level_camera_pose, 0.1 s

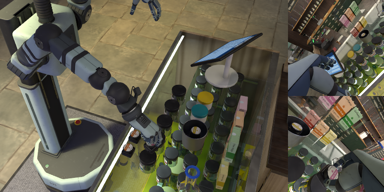R 21 838 603, 9 99 -6, 81 -11 -58, 20, tips 12 17 104, 12 62 105, 5 37 53, -8 34 48. L -2 627 1022, 0 100 0, -93 0 38, 81, tips 13 10 103, 18 -89 104, 3 -89 105, -11 -90 102. Camera 975, 0 72 69, 100 0 0
R505709401509599494581489442020t500500500i500500500m500500500r500500500 L500657506500600500407500538081t500500500i500500500m500500500r500500500

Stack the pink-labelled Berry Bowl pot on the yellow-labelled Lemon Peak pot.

R517709408512599493584486447005t501512498i501489498
